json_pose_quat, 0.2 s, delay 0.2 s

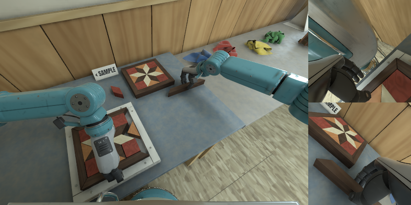R 630 -167 32, 0 1 -100, 91 42 1, 23, tips 15 24 124, 22 61 126, 4 64 125. L 234 122 86, 0 0 -100, 90 43 0, 35, tips 15 -22 124, 21 -71 125, 4 -72 125. Base. Camera 142 0 518, 61 0 -80, 0 -100 0
{"right": {"position": [0.630, -0.167, 0.032], "rotation": [0.000, 0.538, 0.843, 0.003], "gripper": 0.023, "thumb": [0.015, 0.024, 0.124], "index": [0.022, 0.061, 0.126], "middle": [0.004, 0.064, 0.125]}, "left": {"position": [0.234, 0.122, 0.086], "rotation": [0.000, -0.534, -0.846, -0.001], "gripper": 0.035, "thumb": [0.015, -0.022, 0.124], "index": [0.021, -0.071, 0.125], "middle": [0.004, -0.072, 0.125]}, "base": [0.000, 0.000, 0.000]}

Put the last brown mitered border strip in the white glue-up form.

{"right": {"gripper": 0.004, "thumb": [0.016, 0.042, 0.120], "index": [0.020, 0.052, 0.122], "middle": [0.004, 0.058, 0.123]}, "left": {"position": [0.234, 0.121, 0.086]}}
